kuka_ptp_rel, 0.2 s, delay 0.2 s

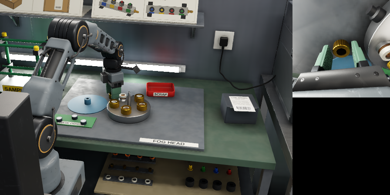R joints 11 43 79 0 58 -136, 594 -107 38, 0 -1 -100, -81 -58 0, 47. Torso joints 454. Base. Camera -670 -404 698, 88 11 -47, 14 -99 3

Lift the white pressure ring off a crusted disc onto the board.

PTP_REL {A1 1.32, A2 -3.34, A3 2.03, A4 -0.01, A5 1.29, A6 4.09}
GRIP(35.9)
